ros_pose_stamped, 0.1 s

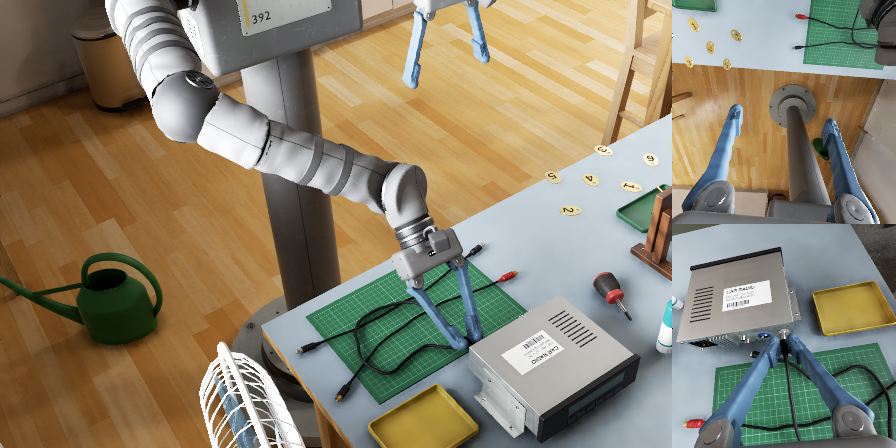R 707 -9 829, 70 6 -71, 8 -100 0, 11. L 381 163 1084, 0 0 -100, 0 -100 0, 124. Camera 1376 -469 1775, -70 28 -65, 45 89 -9
right_pose: {position: {x: 0.7066, y: -0.0092, z: 0.8287}, orientation: {x: -0.925, y: -0.038, z: -0.379, w: 0.016}}
right_gripper: {position: 0.0111}
left_pose: {position: {x: 0.3813, y: 0.1635, z: 1.0836}, orientation: {x: 1.000, y: 0.001, z: 0.000, w: 0.000}}
left_gripper: {position: 0.1240}

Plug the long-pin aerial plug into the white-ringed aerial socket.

right_pose: {position: {x: 0.7221, y: -0.0087, z: 0.8298}, orientation: {x: -0.922, y: -0.037, z: -0.385, w: 0.016}}
right_gripper: {position: 0.0003}
left_pose: {position: {x: 0.3821, y: 0.1638, z: 1.0833}, orientation: {x: 1.000, y: 0.001, z: 0.000, w: 0.001}}
